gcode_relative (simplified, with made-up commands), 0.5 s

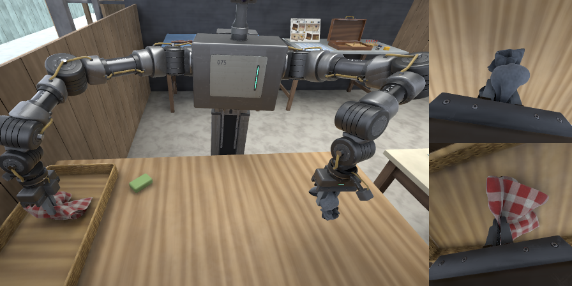R 569 -589 79, 9 2 -100, -99 -13 -9, 4. L 540 270 147, 0 0 -100, 6 -100 0, 19. Base. Camera 966 -69 683, -79 -1 -61, -4 100 3

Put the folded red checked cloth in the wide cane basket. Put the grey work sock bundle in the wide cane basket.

T1 G91 G1 X29.8 Y4.2 Z-40.1 A-0.4 B1.1 C0.2 S0.0
T2 G91 G1 X0.0 Y0.0 Z0.0 A0.0 B0.0 C0.0 S9.2
